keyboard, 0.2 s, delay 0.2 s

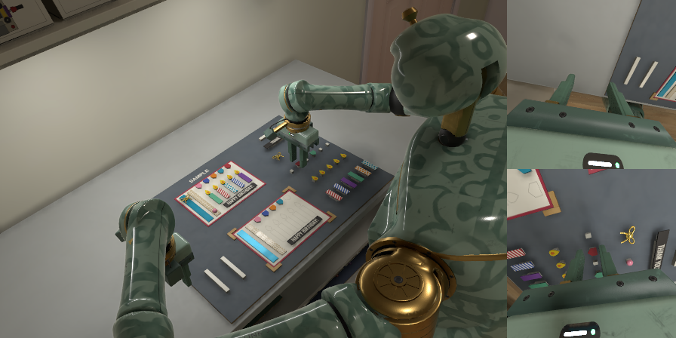R 54 857 965, 0 100 1, -69 0 72, 28. L -228 784 512, 0 100 0, 72 0 69, 60. Base. Camera 893, -6 67 74, 100 8 0

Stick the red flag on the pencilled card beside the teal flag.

R> f5
